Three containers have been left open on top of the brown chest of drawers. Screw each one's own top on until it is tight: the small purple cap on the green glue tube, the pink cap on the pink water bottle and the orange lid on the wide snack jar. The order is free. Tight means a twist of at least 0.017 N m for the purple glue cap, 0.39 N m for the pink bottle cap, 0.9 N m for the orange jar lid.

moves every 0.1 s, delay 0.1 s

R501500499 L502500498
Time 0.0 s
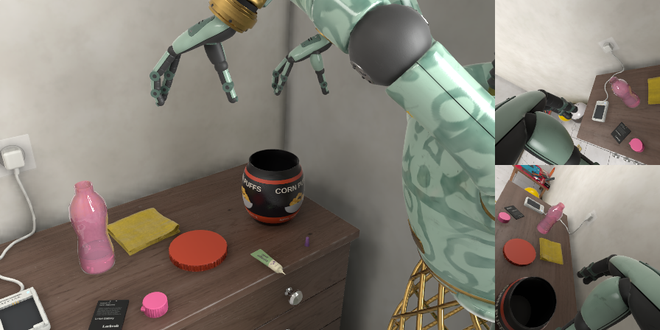C527 R528575476500600500400500501081t513490603i518589604m503590605e549511430 L483552401500600500600500499080t513510603i518411604m503411605e535525354

Rm500499500
Ri498500500m500484499
Ri496500500m500463488
Ri496500500m501453468
Ri497500500m502464463
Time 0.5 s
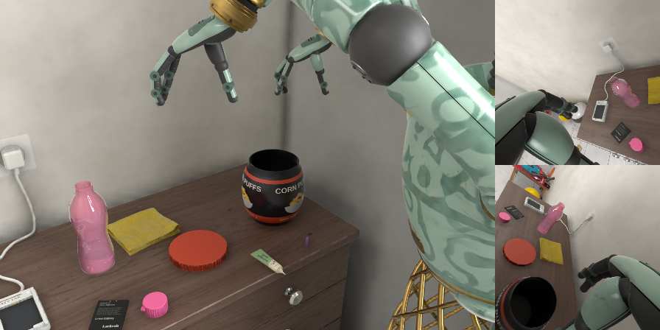C527 R528575476500600500400500501074t513490603i515589604m503563600e549511430 L483552401500600500600500499080t513510603i518411604m503411605e535525354

Rm501483472
hold
Rm500498494
Rt500501500m500500496 Lt500499500i500501500m500501500
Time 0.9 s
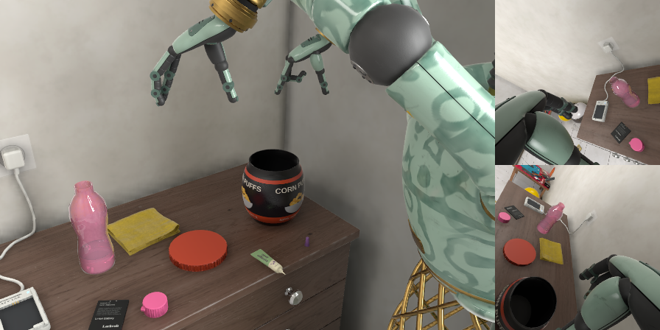C527 R528575476500600500400500501061t513490603i513589604m505537566e549511430 L483552401500600500600500499080t513510603i518411604m503411605e535525354

R497505495500498500500t500509501i500492501 L501503499502502503500t500491501i500509501m500509500
R490513489500495500500t500513501i500489501 L502507500505505508500t500489501i500513501m500512500
R481521482500492500500t500515501i500487501 L503512499508508513500t500486501i500514501m500512500
R475528477500489500500t500513500i500487500 L503516499511511517500t500488500i500512500m500512500
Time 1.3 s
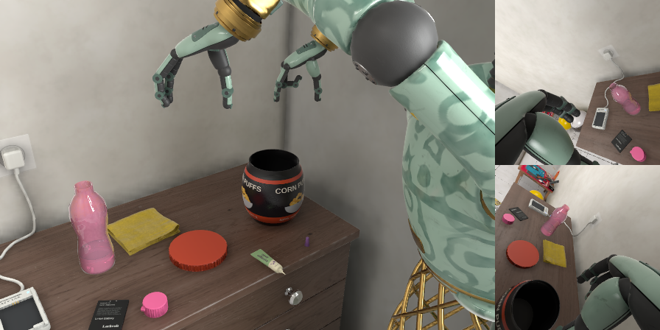C527 R525579473500600500400500496047t513499604i513580605m505537563e548511429 L483554402491600505599509494068t513501604i518422605m504420605e534523350

R473533474500488501500t500512500i500487500 L504519500513513518500t500488500i500511500m500512500
R472534474500488501500t500506500i500493500 L505521502513515519500t500488500i500510500m500512500
R473535473500488501500t501520497i501481497m501500497 L506523501512515520500t500494500i500502500m500501500e490513474
R476537472500487501500t500501500i500497500m501500500 L507524500512514519500t501481497i500511498m500505499e484525476
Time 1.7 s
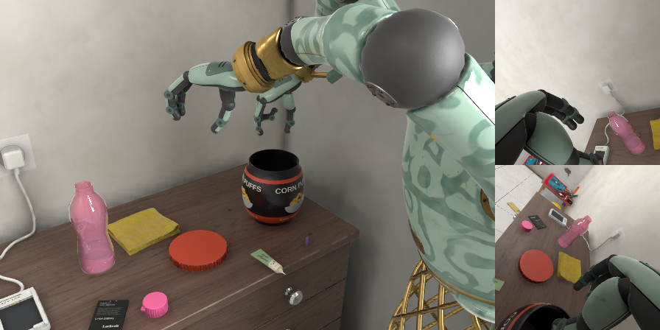C527 R513593462501600500403500478028t513512605i513566605m505537563e540516428 L483563403467590527590539480040t513487605i518435606m504434605e533523334

R481538470500487501500t501516497i501483497m500500499 L509526498513514519500t500500499i500502500m500501500
R487539468500488501500t499494501i499507501m500500501 L510529495514513521500t501487497i500512498m500508499
R495540466500489501500 L512531493514513521500t499506501i500497500m500502500
R503540466500490500500 L514533492514513521500i500497500
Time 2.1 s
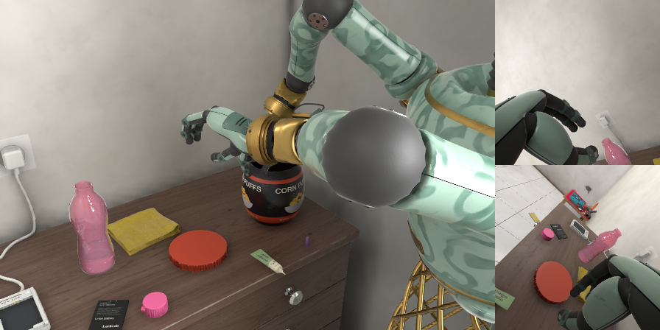C527 R505611449500600500408500460014t513520604i513558605m505537562e532525427 L486575403450570552569568474025t513478603i518443605m504437605e525538323

R510539467500491500500 L517536489514512522500
R516538467500492501500e486527494 L519540487514512522500
R518535469500493501500e488525496 L521543485514512522500
R518532472500493500500e490525496 L523545484513512522500
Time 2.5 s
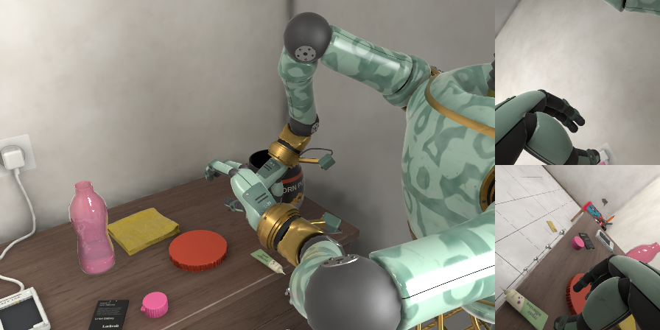C527 R510628434500600500415500448024t512514605i513565605m505537562e525537424 L493590398444539573539590482034t512484604i518438605m504437605e523565315

R515526477500494500500e493522500 L522544485512511521500
R510519484500496500500e495515502 L520540487512510519500
R506511491 L518532490509509515500
L513522493506506511500
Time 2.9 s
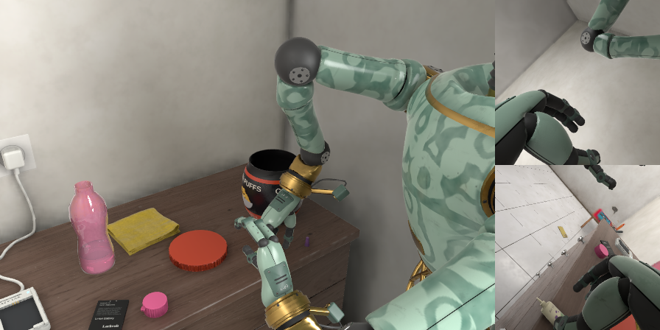C527 R515638426500600501419500442024t512514605i513565605m505537562e522546423 L502608392449508586508600496034t512484604i518438605m504437605e527586318

L507512496503503506500
L502504499501501502500
hold
hold
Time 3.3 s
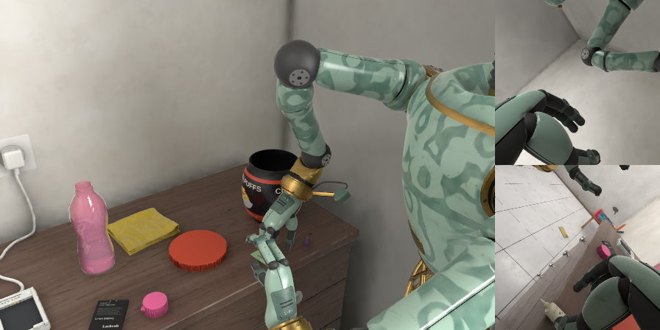C527 R515639425500600500419500442024t512514605i513565605m505537562e521547423 L504613391453500588500600500034t512484604i518438605m504437605e530592322

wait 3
L502499499
hold
hold
R501502500t501502500
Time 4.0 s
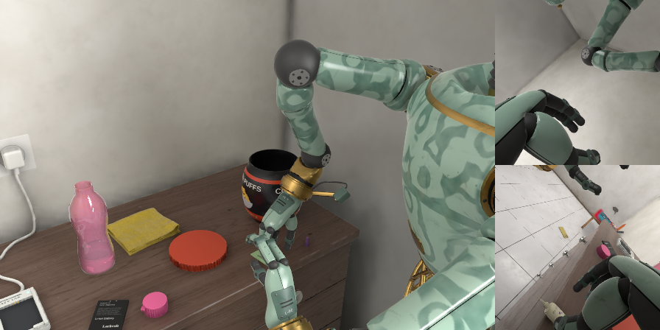C527 R515639425500600500419500442024t512514605i513565605m505537562e521547423 L504612390453500588501600500034t512484604i518438605m504437605e530592322

R501510500t501507500i500495500
R502518501499499500500
R502520501
R501518502t500505500i500495500
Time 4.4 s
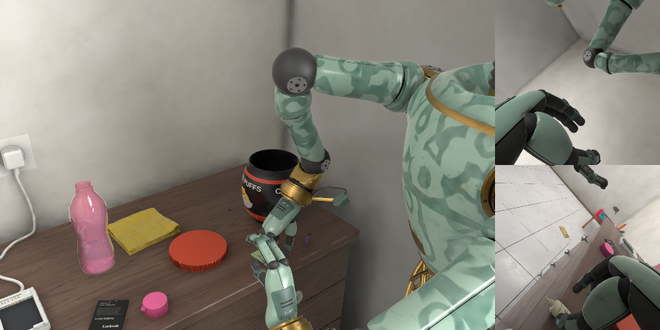C527 R515643425500600500419500441018t513519605i513561605m505537562e520551424 L504612390453500588501600500034t512484604i518438605m504437605e530592322

R501511501
Rt499504500i500495500
Rt500504500i500495500 L501500500
Rt500505500i500495500
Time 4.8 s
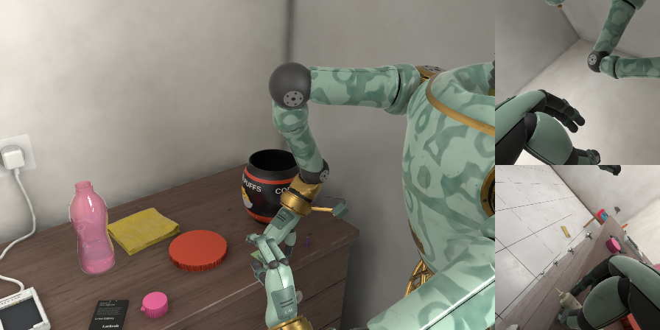C527 R516648426500600499419500441012t513523605i513557605m505537562e519556425 L505612390453500588501600500034t512484604i518438605m504437605e530592322

Rt500506500i500495500
Rt500507499i500495500
Rt500503499i500499500
Rt501507498i501495498m500500499
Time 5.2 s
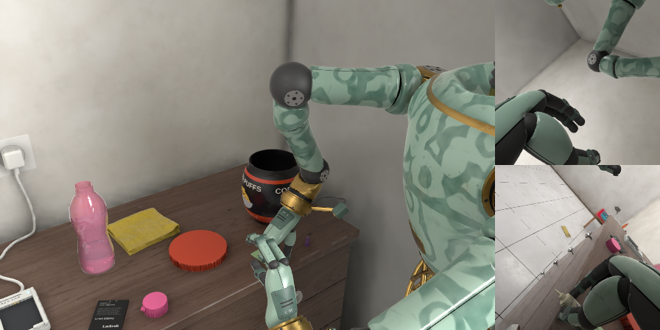C527 R516648426500600500419500441007t513525605i513552606m505537562e519556425 L504612390453500588501600500034t512484604i518438605m504437605e530592322

Rt501508498i501494498m500500497
Rt501509498i501493498
Rm500500497
R501500500m500500497
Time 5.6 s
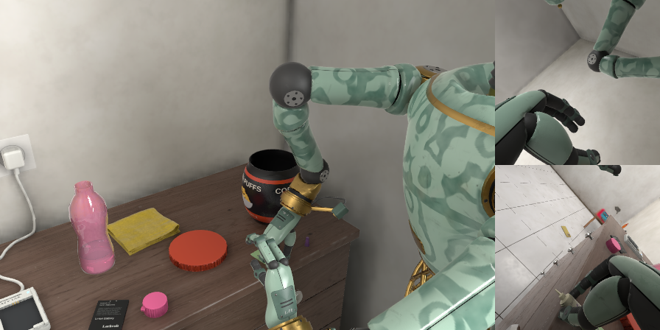C527 R516648426500600500419500441006t513526605i513551605m505537560e519556425 L504612390453500588501600500034t512484604i518438605m504437605e530592322

R500495499
R500489499
R500480499500499500500m500500498
R499473499500495500500
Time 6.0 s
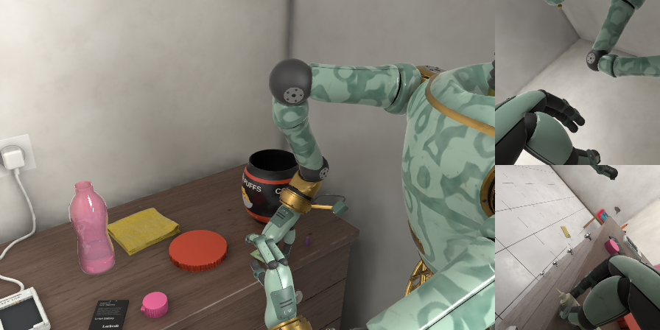C527 R515646426500600500419500441005t513526605i513551605m506537557e520554425 L504612390453500588501600500034t512484604i518438605m504437605e530592322

R496472497500487501500
R493475496500478501500
R492479495500474500500
R492482495500473500500
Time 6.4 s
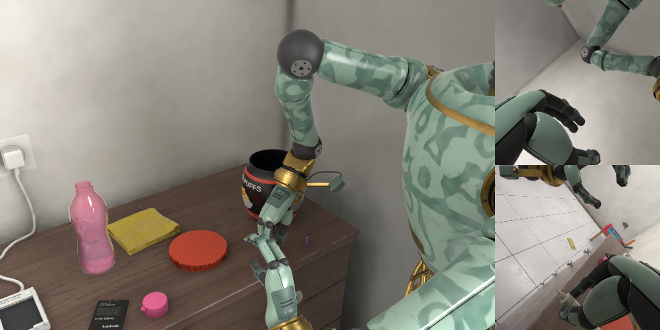C527 R513634424499600500432499427006t513526605i513551605m506537556e523542423 L504612390453500588500600500034t512484604i518438605m504437605e530592322

R491484495500473500500e505488503
R491485495500473500500e504491503
R492484496500473500500
R492484495500473500500
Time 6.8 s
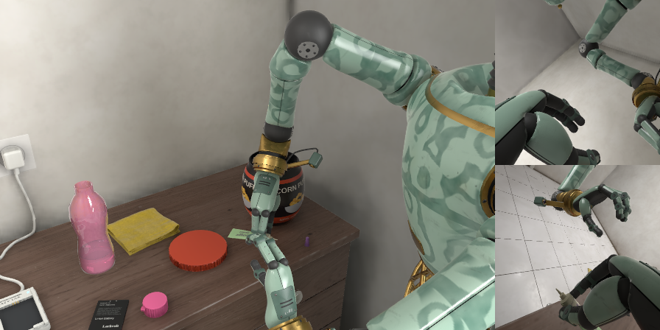C527 R509627422500600500467500405005t513526605i513551605m506537555e525536423 L504612390453500588501600500034t512484604i518438605m504437605e530592322

R492485495500473500500
R493485495500473500500e499501501
R493485495500473500500e499501503
R492485495500473500500 L501499501
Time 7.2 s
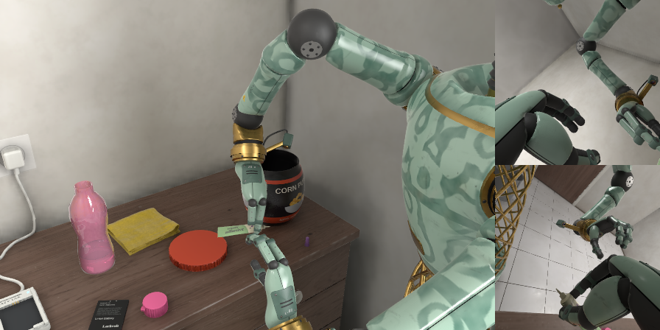C527 R505620420500600500509500400005t513526605i513551605m506537555e526535421 L504612390453500588501600500034t512484604i518438605m504437605e530592322

R492485495500474500500 L497499508
R492486496500475500500 L493499515
R494488497500480500500 L490498520
R496491497499485500500 L490498522
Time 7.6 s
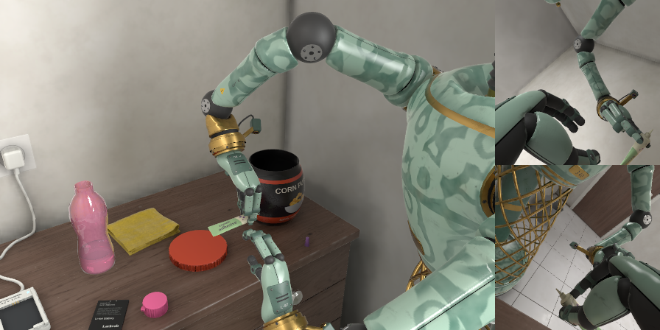C527 R500613418500600500547500412005t513526605i513551605m506537555e525537420 L503612394453500588500600500034t512484604i518438605m504437605e529592325

R498494498499490501500 L492498518
R500496499500494501500 L494499513
R501498499500497500500 L497499506
hold
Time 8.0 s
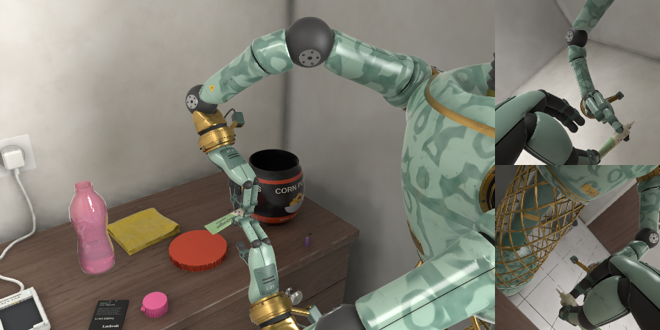C527 R499610418500600500562500421005t513526605i513551605m506537555e525538419 L498612402453500588500600500034t512484604i518438605m504437605e528593331

hold
L502500500
hold
hold
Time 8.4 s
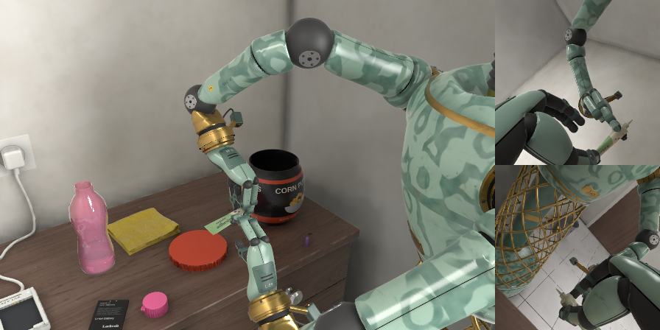C527 R499610418500600500562500422005t513526605i513551605m506537555e525538419 L498612402453500588501600500034t512484604i518438605m504437605e528593332

R502500499
R503500499 L502500499
hold
hold
L501500500
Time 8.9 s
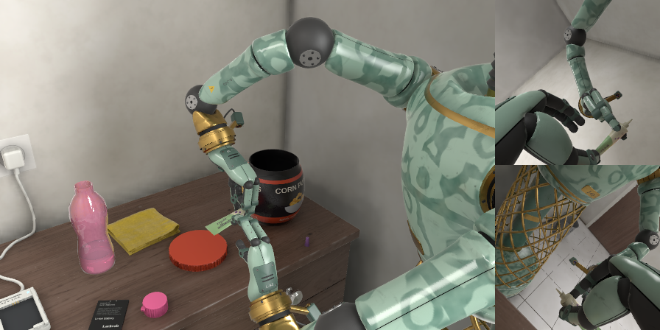C527 R499610417500600500562500422005t513526605i513551605m506537555e525538419 L498612402453500588501600500034t512484604i518438605m504437605e528593332

hold
L500499502t500495500i500504500m500504500
L498499506501500500500
L496500510t500495500i500504500m500504500
L495500510501500499500t500496500i500504500m500504500
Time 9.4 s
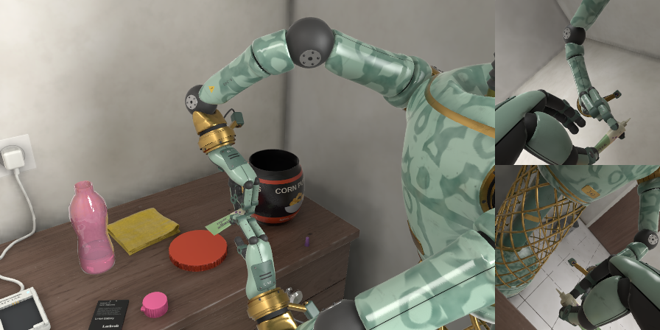C527 R499610417500600500562500422005t513526605i513551605m506537555e525538419 L497612404453500588501600501027t512480604i518441605m504440605e529594333

L495499510t500496500i500504500m500504500
L495500510501499499500t500496500i500504500m500504500
L495500510t500496500i500504500m500504500
L496500509t500496500i500504500m500504500
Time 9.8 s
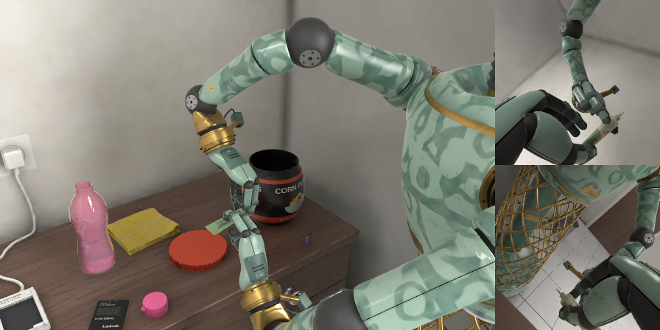C527 R499610417500600500562500422005t513526605i513551605m506537555e525538419 L494612409452499588502600502018t512476604i518445605m504445605e530595339

L497500506t500496500i500504500m500504500
Lt500496500i500504500m500504500
L501499500t500496500i500504500m500504500
Lt500496500i500504500m500504500
